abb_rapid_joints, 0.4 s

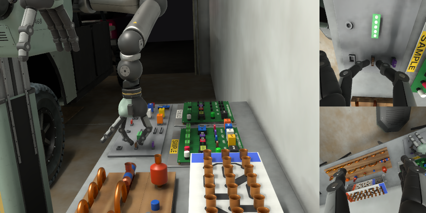R joints 161 58 -143 124 -84 32 51, 404 -359 374, 0 0 -100, 0 100 0, 126, tips 0 -75 145, 23 74 147, 0 74 147, -23 74 147. L joints 85 4 -112 92 -67 -6 14, 436 -33 37, 0 0 -100, 96 27 0, 13, tips 0 16 145, 23 -103 129, 0 -14 146, -23 -102 129. Torso joints 759. Base. Camera 928 -999 448, -37 89 -27, 93 37 -6
T_ROB_R: MoveAbsJ [160.6,58.2,-142.7,123.7,-83.8,32.3,51.1], vmax, fine, tool0;
T_ROB_R: g_MoveTo 126.1;
T_ROB_R: Set_thumb [0.0,-75.3,145.1];
T_ROB_R: Set_index [23.0,73.7,146.7];
T_ROB_R: Set_middle [0.0,73.7,146.7];
T_ROB_R: Set_ring [-23.0,73.7,146.7];
T_ROB_L: MoveAbsJ [84.6,3.6,-112.4,92.3,-67.2,-6.3,14.2], vmax, fine, tool0;
T_ROB_L: g_MoveTo 12.8;
T_ROB_L: Set_thumb [0.0,16.3,144.7];
T_ROB_L: Set_index [23.0,-102.9,128.9];
T_ROB_L: Set_middle [0.0,-14.2,146.3];
T_ROB_L: Set_ring [-23.0,-102.4,129.4];
Set_torso [759.0];
Set_base [0.0,0.0,0.0];

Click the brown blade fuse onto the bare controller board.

T_ROB_R: Set_index [23.0,73.6,146.8];
T_ROB_R: Set_middle [0.0,73.6,146.8];
T_ROB_R: Set_ring [-23.0,73.6,146.8];
T_ROB_L: MoveAbsJ [84.1,3.5,-112.7,91.8,-66.8,-6.7,13.9], vmax, fine, tool0;
T_ROB_L: g_MoveTo 0.9;
T_ROB_L: Set_thumb [0.0,10.0,144.7];
T_ROB_L: Set_index [23.0,-102.3,128.7];
T_ROB_L: Set_middle [0.0,-7.8,146.3];
T_ROB_L: Set_ring [-23.0,-101.7,129.3];
Set_base [0.3,0.0,0.0];
